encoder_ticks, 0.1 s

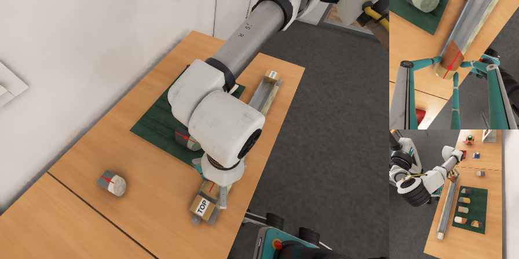R joints 125 37 -117 114 -71 74 77, 432 -79 89, -7 0 -100, -99 14 7, 44, tips 0 -42 200, 15 15 197, -16 15 197. Torso joints 231. Base. Camera 445 49 584, 21 -46 -86, -92 -39 -1
3470,2468,715,3347,1241,2888,2921,44,0,-42,200,15,15,197,-16,15,197,231,0,0,2048

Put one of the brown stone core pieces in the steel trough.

3458,2462,708,3348,1224,2875,2929,29,0,-16,195,13,0,194,-14,1,194,231,0,0,2048
